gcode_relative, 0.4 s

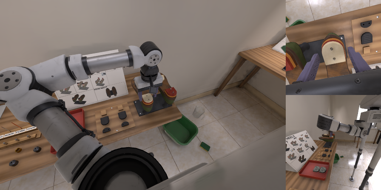R 561 -172 185, 0 0 -100, 0 100 0, 64. Base. Camera 242 -27 608, 60 -23 -76, -35 -94 0

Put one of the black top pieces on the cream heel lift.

G91 G1 X-0.1 Y1.1 Z17.5 A0.0 B0.0 C0.0 S64.1
